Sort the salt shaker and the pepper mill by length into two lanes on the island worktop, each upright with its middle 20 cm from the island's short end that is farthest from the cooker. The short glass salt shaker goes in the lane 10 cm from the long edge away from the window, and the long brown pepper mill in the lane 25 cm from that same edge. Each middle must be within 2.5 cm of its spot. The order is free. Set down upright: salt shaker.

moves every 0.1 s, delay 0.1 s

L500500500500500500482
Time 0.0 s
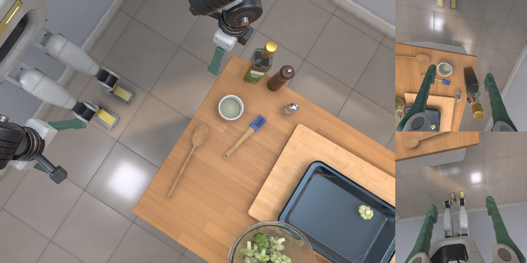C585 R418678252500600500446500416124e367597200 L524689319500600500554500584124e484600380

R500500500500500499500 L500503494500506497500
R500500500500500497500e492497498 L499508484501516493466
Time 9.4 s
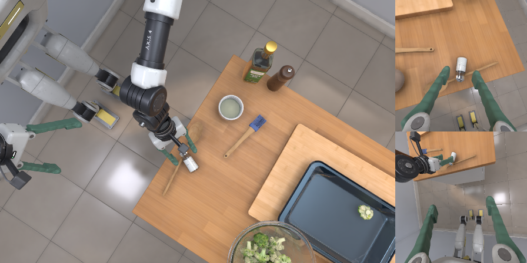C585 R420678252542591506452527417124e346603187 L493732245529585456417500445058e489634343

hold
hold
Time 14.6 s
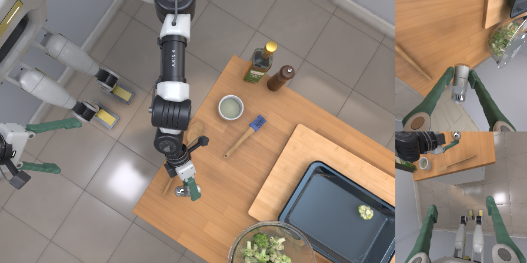C585 R420678252542591505452527417124e346603187 L499725215521573435552435444039e490662340

L500504477490481522500
L501507476490481523500
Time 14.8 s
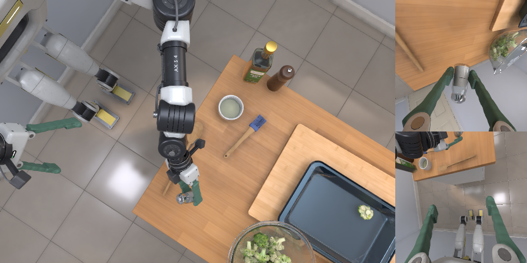C585 R420678252542591505452527417124e346602187 L499726210518571432570442458039e488666337

L501510474490481523500
L501513472491482524500
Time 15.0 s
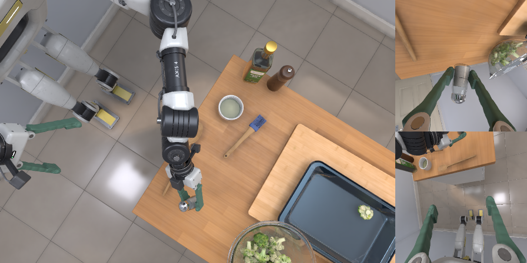C585 R420678252542591505452527417124e346602187 L500727205516569429585454474039e485671334

L501516471491482524500
L501521472492484521500
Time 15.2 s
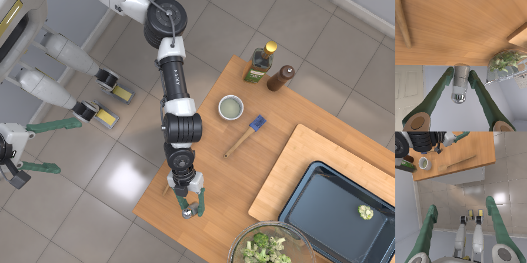C585 R420678252542591505452527417124e347602187 L500730198513567427594469489039e481675330

L500527475494486519500
L500528483495490514500
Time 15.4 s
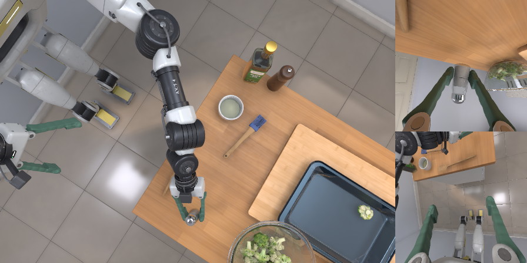C585 R420678252542591505452527417124e347602187 L500735192511565425599485502039e475679324

L500527491497494507500e481505485
L501520497499498502500
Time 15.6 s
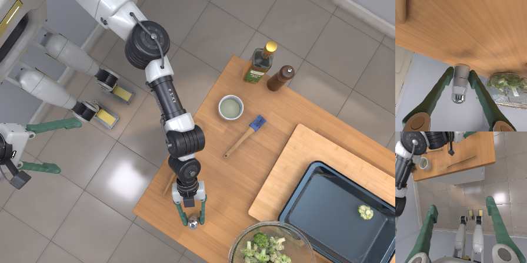C585 R420678252542591505452527417124e347602187 L500741188510563423599498511039e468681318

L501511499
L500508500500500500500
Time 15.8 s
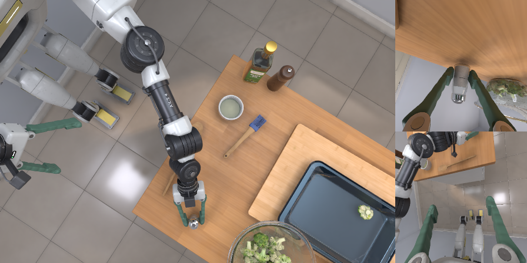C585 R420678252542591505452527417124e347602187 L500746187510562423599500513039e465681316

L499506500
L500504500
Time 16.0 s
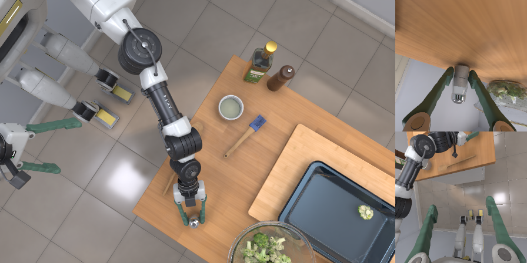C585 R420678252542591505452527417124e346602187 L500748187510563423599500513039e464682315

hold
hold
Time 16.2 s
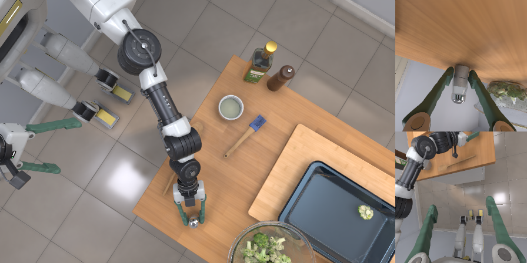C585 R419678252542591505452527417124e346602187 L500749187510562422599500513039e463682315

hold
L501501500500500500520
hold
